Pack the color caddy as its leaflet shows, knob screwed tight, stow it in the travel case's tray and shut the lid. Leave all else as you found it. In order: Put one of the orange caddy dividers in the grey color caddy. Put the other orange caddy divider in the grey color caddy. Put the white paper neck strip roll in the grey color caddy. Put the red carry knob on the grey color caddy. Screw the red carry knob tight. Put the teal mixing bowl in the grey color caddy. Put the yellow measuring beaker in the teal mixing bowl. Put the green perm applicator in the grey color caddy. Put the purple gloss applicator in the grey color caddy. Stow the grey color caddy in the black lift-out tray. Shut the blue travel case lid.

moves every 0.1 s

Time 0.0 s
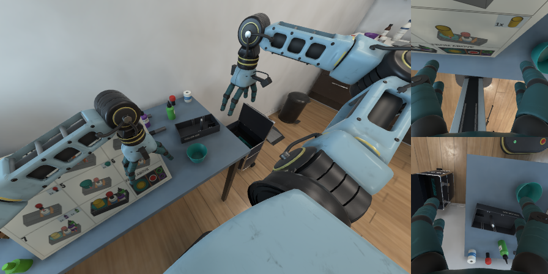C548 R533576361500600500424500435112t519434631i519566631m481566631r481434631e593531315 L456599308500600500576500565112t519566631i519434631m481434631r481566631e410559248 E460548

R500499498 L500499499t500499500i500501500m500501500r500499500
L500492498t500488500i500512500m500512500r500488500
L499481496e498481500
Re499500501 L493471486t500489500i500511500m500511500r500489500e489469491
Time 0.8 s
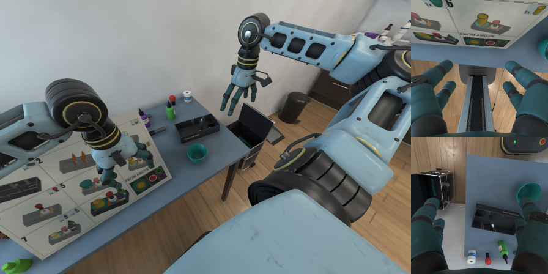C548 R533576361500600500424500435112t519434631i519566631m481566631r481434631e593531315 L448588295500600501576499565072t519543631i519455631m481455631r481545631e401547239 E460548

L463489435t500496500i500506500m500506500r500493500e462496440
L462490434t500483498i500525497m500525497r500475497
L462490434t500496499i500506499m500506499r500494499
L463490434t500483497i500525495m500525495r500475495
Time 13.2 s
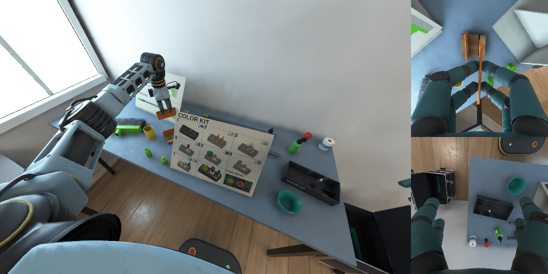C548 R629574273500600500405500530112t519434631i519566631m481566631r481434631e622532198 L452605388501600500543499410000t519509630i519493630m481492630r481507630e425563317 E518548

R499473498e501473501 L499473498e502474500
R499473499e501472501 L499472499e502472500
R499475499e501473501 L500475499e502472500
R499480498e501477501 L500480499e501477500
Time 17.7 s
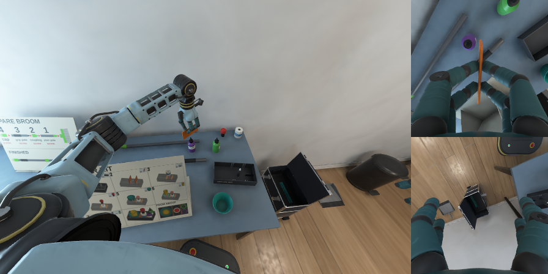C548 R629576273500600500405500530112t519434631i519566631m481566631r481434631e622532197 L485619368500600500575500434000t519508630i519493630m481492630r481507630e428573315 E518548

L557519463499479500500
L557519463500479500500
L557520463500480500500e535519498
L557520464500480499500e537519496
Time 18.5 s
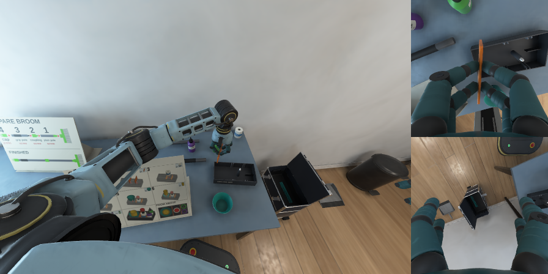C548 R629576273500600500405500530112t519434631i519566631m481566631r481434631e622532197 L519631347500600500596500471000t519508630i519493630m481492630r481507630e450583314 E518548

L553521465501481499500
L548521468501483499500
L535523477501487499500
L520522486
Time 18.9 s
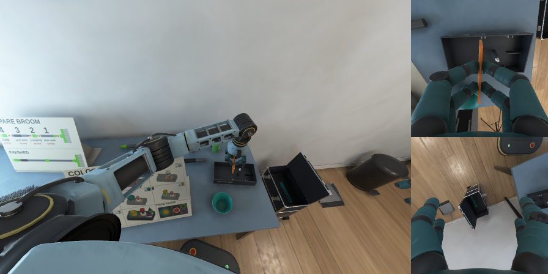C548 R629576273500600500405500530112t519434631i519566631m481566631r481434631e621532198 L536639337499600500600501491000t519508630i519493630m481492630r481507630e463586310 E518548

L508517493
hold
hold
hold
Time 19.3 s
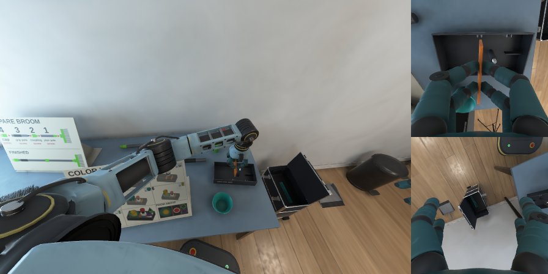C548 R629576273500600500405500530112t519434631i519566631m481566631r481434631e621532197 L537642336500600500600500492000t519508630i519493630m481492630r481507630e465587309 E518548

hold
L499510500500498499500
L499521501500496499500
L499527501500496499500
L499526501500496499500
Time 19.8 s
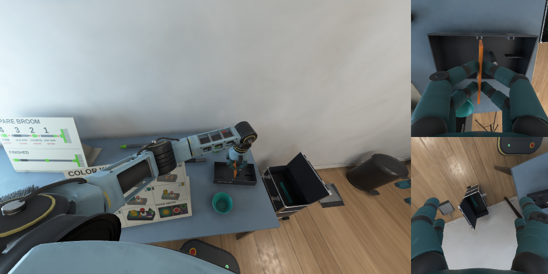C548 R629576273500600500405500530112t519434631i519566631m481566631r481434631e621532198 L537646336500600500600500495000t519508630i519493630m481492630r481507630e465589308 E518548

L499522500
L499518500
L499520500
L499524499
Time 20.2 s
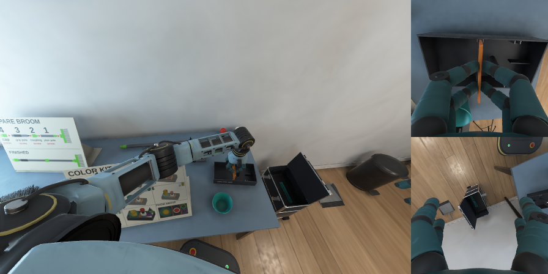C548 R629576273500600500405500530112t519434631i519566631m481566631r481434631e621532198 L537654336501600500600499497000t519508630i519493630m481492630r481507630e467590306 E518548

L498527499
L498526499
L499518499
hold
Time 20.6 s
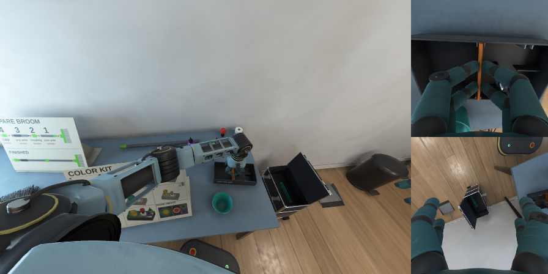C548 R629576273500600500405500530112t519434631i519566631m481566631r481434631e621532198 L537661336501600500600499497000t519508630i519493630m481492630r481507630e468592304 E518548

Li500509496r500486492
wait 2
Lt500495498i500507497m500510496r500490495
Lt500498499i500503499m500503499r500497499
Lt500501500i500499500m500499500r500501500
Lt500503500i500498500m500498500r500503500
Lr500502500
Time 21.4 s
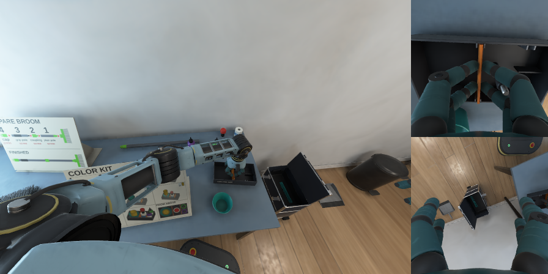C548 R629576273500600500405500530112t519434631i519566631m481566631r481434631e621532198 L537663336501600500600499497003t519510630i519491630m481490630r481509630e469592304 E518548

hold
L498498499
L498488499
L498475499t500505500i500493500m500494500r500507500
L499458500500497500500t500510501i500488501m500489501r500512501e493493508
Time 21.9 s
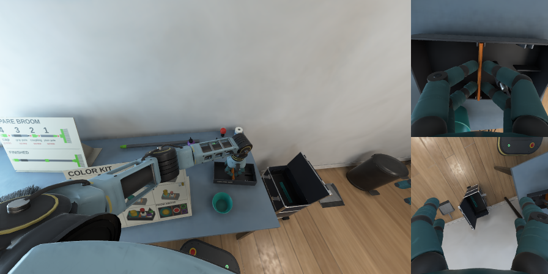C548 R629576273500600500405500530112t519434631i519566631m481566631r481434631e621532198 L537660336501600500600499497006t519512630i519490630m481489630r481510630e467592305 E518548

L499444500500495500500t500510501i500488501m500489501r500512501
L499433500499493500500t500507501
L499426499499492500500m500496500
L498423499499491501500i500498500r500502500
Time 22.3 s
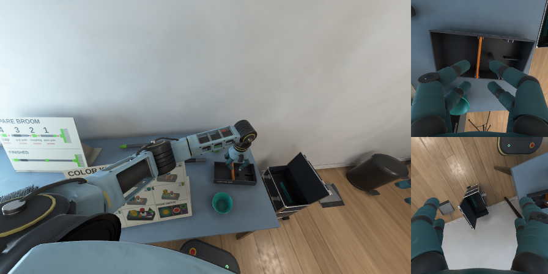C548 R629576273500600500405500530112t519434631i519566631m481566631r481434631e621532198 L537644336502600500600498503027t519522631i519479631m481479631r481521631e465588309 E518548

L498422499500491501500t500501500
L498422499500490501500i500499500m500499500r500501500e505466515
L497423499499490501500e503456518
L489425498499487501500e494450520
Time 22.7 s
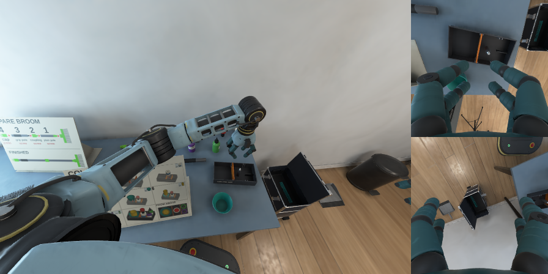C548 R629576273500600500405500530112t519434631i519566631m481566631r481434631e621532198 L537617336501600501599499514029t519523631i519477631m481477631r481523631e465578314 E518548

L477430497499484501500e482447521
L458445496499480501500e460455519
L441463494499476501500e441463515
L429480492499474501500e431473509
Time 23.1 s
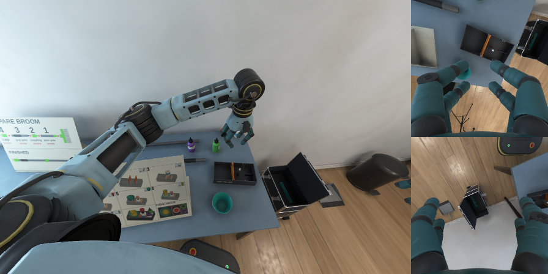C548 R629576273500600500405500530112t519434631i519566631m481566631r481434631e621532198 L527599335501600501594499533030t519523631i519477631m481477631r481523631e454564320 E518548

L424491491498473501500
L422497491498473501500
L422499491498473500500
L422499491499473501500
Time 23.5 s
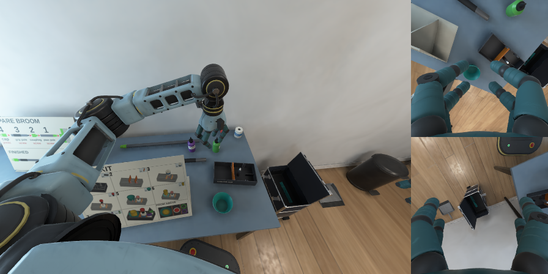C548 R629576273500600500405500530112t519434631i519566631m481566631r481434631e622532197 L504596333501600501581498559030t519523631i519477631m481477631r481523631e431561319 E518548

L422500491499473501500
L421500491499473501500
L421500491498473501500
L421500491498473501500
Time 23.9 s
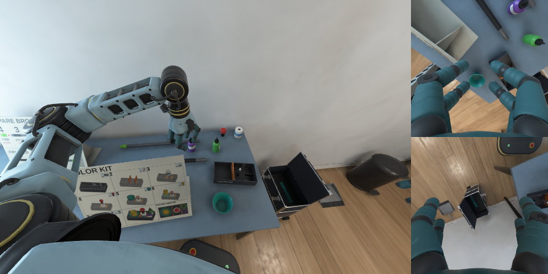C548 R629576273500600500405500530112t519434631i519566631m481566631r481434631e622532198 L480596330501600501560498580030t519523631i519477631m481477631r481523631e408560309 E518548

L422500491499473501500
L422500491499473501500
L422500491499473501500
L422500491499473501500
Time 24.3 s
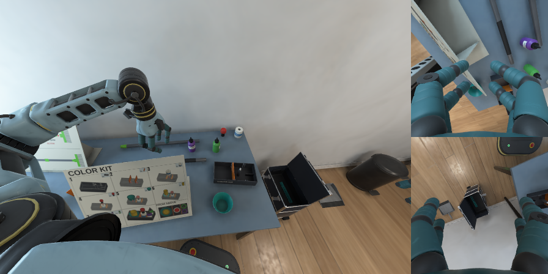C548 R629576273500600500405500530112t519434631i519566631m481566631r481434631e622532198 L459596328501600501538499592030t519523631i519477631m481477631r481523631e390555291 E518548

L422500491499473501500
L422499491499473501500
L422499491500474501500
L423499491500474501500
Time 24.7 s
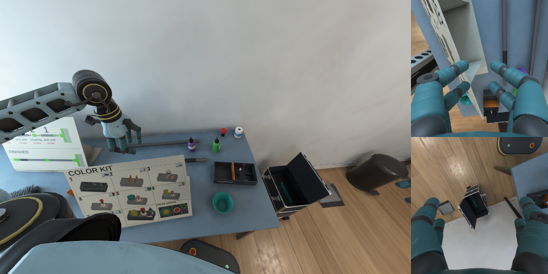C548 R629576273500600500405500530112t519434631i519566631m481566631r481434631e622532198 L432596326501600500506500600030t519523631i519477631m481477631r481523631e380547269 E518548

L423499491500474501500e494482444
L423499491500473501500e498487452
L423500491500473501500e500491458
L423500491500473501500
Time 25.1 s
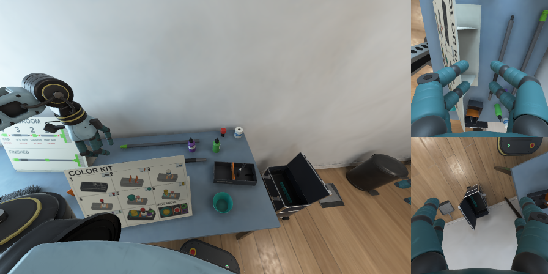C548 R629576273500600500405500530112t519434631i519566631m481566631r481434631e622532198 L408597323501600500477500597030t519523631i519477631m481477631r481523631e379542252 E518548

L423500491500473501500
L423500491500473501500
L422500491500474501500
L423500491500474501500e501499493
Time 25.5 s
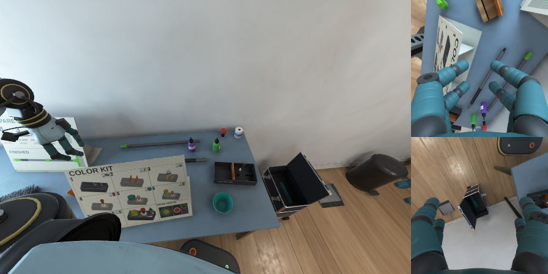C548 R629576274500600500405500530112t519434631i519566631m481566631r481434631e622532198 L383597321501600500450501587030t519523631i519477631m481477631r481523631e380540244 E518548

L423500491500474501500e500502498
L425503491500474501500
L428509492500475501500
L440523493500479501500
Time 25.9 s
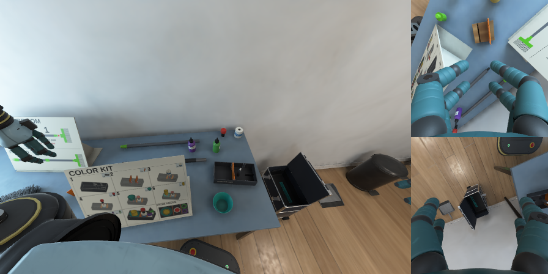C548 R629576274500600500405500530112t519434631i519566631m481566631r481434631e623532198 L360598318502600500428501569030t519523631i519477631m481477631r481523631e380540245 E518548

L454538495500484502500
L472551497500490502500
L486558499e497512513
L495561499e498512511
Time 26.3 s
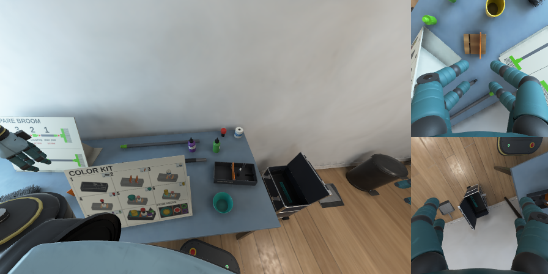C548 R629576273500600500405500530112t519434631i519566631m481566631r481434631e623532198 L348611317501600500419501558030t519523631i519477631m481477631r481523631e379543249 E518548

L500562500e498514513
L501562500500500501500
L502562500
L502562499
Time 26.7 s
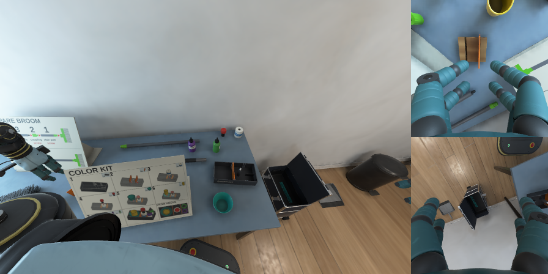C548 R629576274500600500405500530112t519434631i519566631m481566631r481434631e623532198 L347628317501600500418501558030t519523631i519477631m481477631r481523631e379547254 E518548

L502560499
L501552499
L501541500
L500525499
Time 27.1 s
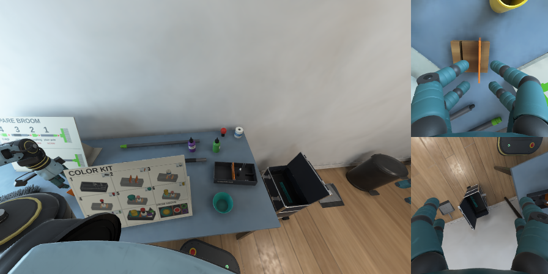C548 R629576273500600500405500530112t519434631i519566631m481566631r481434631e623532198 L348648317501600499418501558030t519523631i519477631m481477631r481523631e379551262 E518548

hold
L500504499
hold
hold
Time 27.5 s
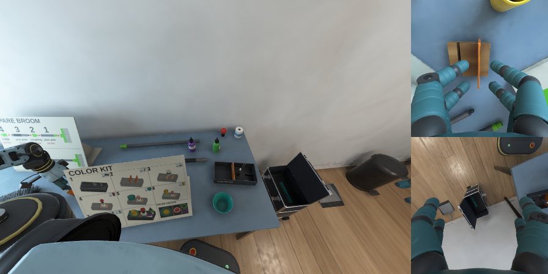C548 R629576273500600500405500530112t519434631i519566631m481566631r481434631e623532198 L347652317500600500418500558030t519523631i519477631m481477631r481523631e379552264 E518548

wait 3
L501499499
L502500499
hold
hold
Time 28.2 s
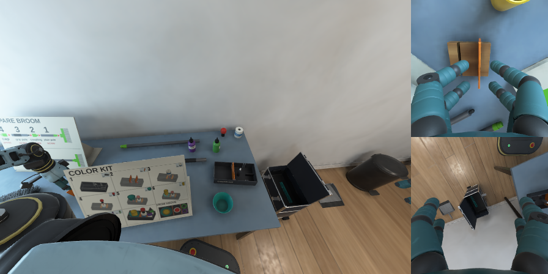C548 R629576273500600500405500530112t519434631i519566631m481566631r481434631e622532198 L348652317500600500418500558030t519523631i519477631m481477631r481523631e379552264 E518548

hold
hold
L502504501t500496500i500505500m500505500r500496500
L503510502500501500500
L503518502t500496500r500496500
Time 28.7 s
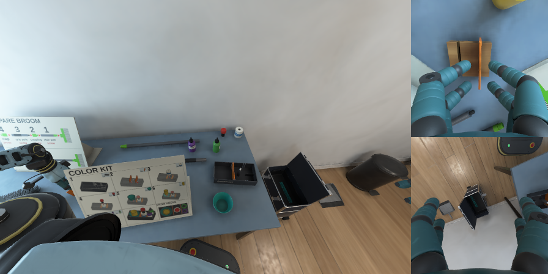C548 R629576273500600500405500530112t519434631i519566631m481566631r481434631e622532198 L348653317500600500418500558024t519520631i519480631m481480631r481521631e380552265 E518548

L502522501t500496500i500504500m500504500r500496500
L501523500t500498499i500504499m500504499r500496499
L500520500t500498500i500502500m500502500r500497500
Lt500497499i500506498m500505498r500495498
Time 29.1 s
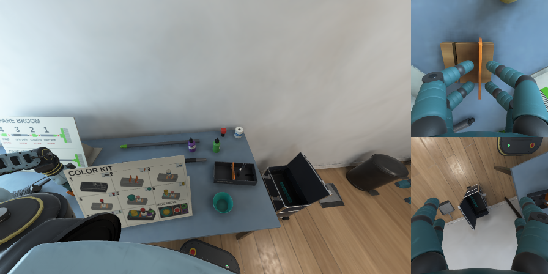C548 R629576273500600500405500530112t519434631i519566631m481566631r481434631e623532198 L349661318501600500419501558017t519517630i519484631m481484630r481516630e381555270 E518548

L500506499t500499501i500500501m500500501r500500501
Lt500498500i500505499m500505499r500496499
Lt500498501i500502501m500502501r500498501
Lt500496501i500504501m500503501r500497501
Lt500496501i500503501m500503501r500497501
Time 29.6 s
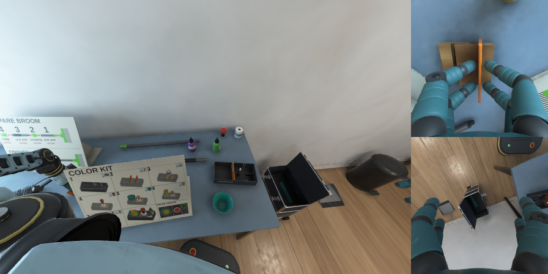C548 R629576273500600500405500530112t519434631i519566631m481566631r481434631e623532198 L349662318500600500419500558010t519514631i519488631m481487630r481513630e381556271 E518548

Lt500495500i500504500m500504500r500496500
Lt500494500i500505500m500505500r500495500
Lt500494500i500505500m500505500r500495500
Lt500499500i500501500m500505500r500495500
